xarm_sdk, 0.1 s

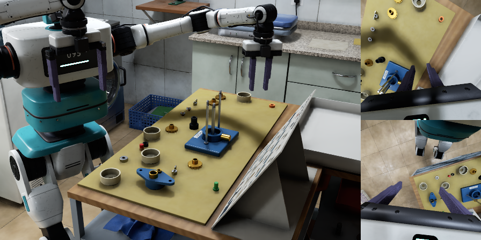R 363 -85 277, 0 0 -100, 0 100 0, 128. L 452 555 173, 0 0 -100, 50 86 0, 40. Base. Camera 1415 -558 713, -71 56 -42, 62 79 1
right.set_servo_cartesian([363.0, -85.0, 277.4, 180.0, 0.0, -180.0])
right.set_gripper_position(850)
left.set_servo_cartesian([451.7, 555.0, 172.7, -179.7, -0.1, 149.8])
left.set_gripper_position(266)
base.move(0.0, 0.0, 0.0)

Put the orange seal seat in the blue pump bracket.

right.set_servo_cartesian([363.1, -85.1, 277.2, 180.0, 0.0, -180.0])
left.set_servo_cartesian([437.3, 602.4, 156.7, -180.0, 0.0, 157.6])
